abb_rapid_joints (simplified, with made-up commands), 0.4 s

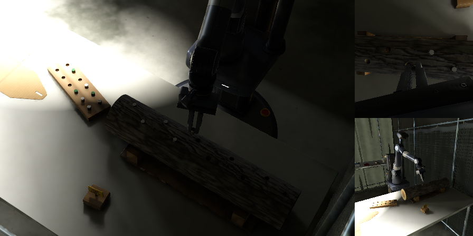R joints -18 22 85 1 53 -4, 536 159 196, 32 12 -94, 36 -93 0, 10. Torso joints 429. Base. Camera 1346 561 1519, -50 -28 -82, -55 84 5
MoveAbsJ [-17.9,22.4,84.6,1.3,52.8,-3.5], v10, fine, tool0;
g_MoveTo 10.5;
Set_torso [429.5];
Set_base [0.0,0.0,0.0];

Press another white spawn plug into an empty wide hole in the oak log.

MoveAbsJ [-20.4,23.8,83.3,0.5,52.5,-0.5], v60, fine, tool0;
g_MoveTo 0.0;
